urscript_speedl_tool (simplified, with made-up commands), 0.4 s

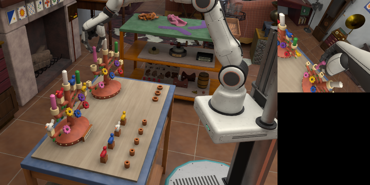R -215 553 1335, 0 100 0, -100 0 -2, 9, tips 21 51 177, 34 82 178, 9 81 178, -14 61 79, -32 59 72. Base. Camera 879, 1 52 85, 100 -3 0

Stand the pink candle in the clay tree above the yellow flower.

speedl(in_tool([0.006, 0.022, 0.024, 0.00, -0.01, 0.02]), a=5)
rq_move(255)
set_thumb([0.000, 0.000, 0.000])
set_index([0.000, 0.000, 0.000])
set_middle([0.000, 0.000, 0.000])
set_ring([0.000, 0.000, 0.000])
set_little([0.000, 0.000, 0.000])
set_base([0.000, 0.000, 0.000])
